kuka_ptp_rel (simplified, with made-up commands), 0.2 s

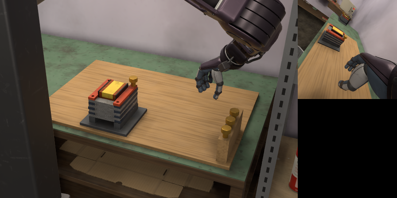R joints 3 61 -30 79 105 -44 -76, 377 -350 148, 1 1 -100, 59 81 1, 36, tips 13 14 104, 18 63 106, 3 64 105, -11 64 102, -23 65 92. Torso joints 909. Base. Camera -607 -414 700, 84 19 -51, 23 -97 1

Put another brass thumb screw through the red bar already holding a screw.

PTP_REL {A1 -2.33, A2 0.54, A3 3.88, A4 -6.12, A5 5.05, A6 -2.63, A7 -6.85}
GRIP(36.0)
